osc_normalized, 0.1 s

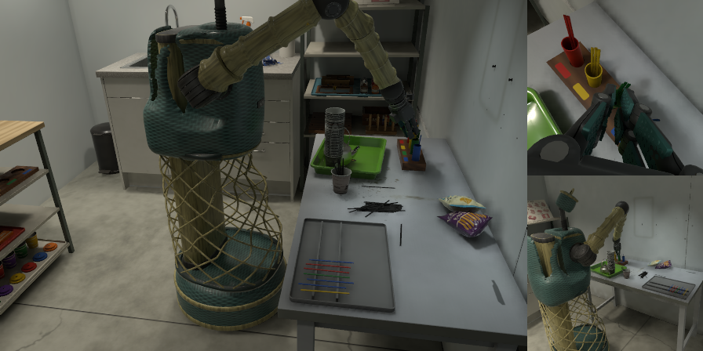R 758 236 133, 37 37 -85, 72 -70 1, 11. Base. Camera 874 -1502 778, -37 82 -45, 92 39 -4

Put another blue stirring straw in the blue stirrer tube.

[0.000, 0.000, 0.000, 0.000, 0.000, 0.000, 0.80, 0.000, 0.000, 0.000]
